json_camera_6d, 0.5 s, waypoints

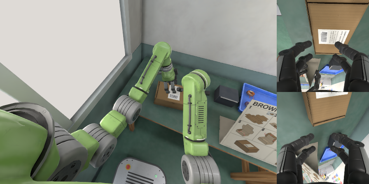R 329 33 637, 47 28 84, 25 -95 18, 40, tips 18 -28 147, 18 28 147, -18 28 146, -18 -28 147. L 206 -30 698, 38 63 68, 27 -78 57, 54, tips 18 36 147, 18 -34 147, -18 -35 147, -18 34 147. Base. Camera 1494, 0 -59 -81
{"right": {"position": [0.329, 0.033, 0.637], "rotation": [-0.847, -0.128, 0.516, 0.251, -0.952, 0.175], "gripper": 0.040, "thumb": [0.018, -0.028, 0.147], "index": [0.018, 0.028, 0.147], "middle": [-0.018, 0.028, 0.146], "ring": [-0.018, -0.028, 0.147]}, "left": {"position": [0.206, -0.030, 0.698], "rotation": [-0.883, 0.029, 0.468, 0.275, -0.776, 0.567], "gripper": 0.054, "thumb": [0.018, 0.036, 0.147], "index": [0.018, -0.034, 0.147], "middle": [-0.018, -0.035, 0.147], "ring": [-0.018, 0.034, 0.147]}, "base": [0.000, 0.000, 0.000]}

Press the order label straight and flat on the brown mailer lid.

{"right": {"position": [0.328, 0.033, 0.637], "rotation": [-0.846, -0.128, 0.517, 0.251, -0.952, 0.175], "gripper": 0.040, "thumb": [0.018, -0.028, 0.147], "index": [0.018, 0.028, 0.146], "middle": [-0.018, 0.028, 0.146], "ring": [-0.018, -0.028, 0.147]}, "left": {"position": [0.135, -0.060, 0.676], "rotation": [-0.884, 0.028, 0.466, 0.277, -0.772, 0.572], "gripper": 0.079, "thumb": [0.018, 0.048, 0.147], "index": [0.018, -0.048, 0.147], "middle": [-0.018, -0.048, 0.147], "ring": [-0.018, 0.048, 0.147]}, "base": [0.000, 0.000, 0.000]}
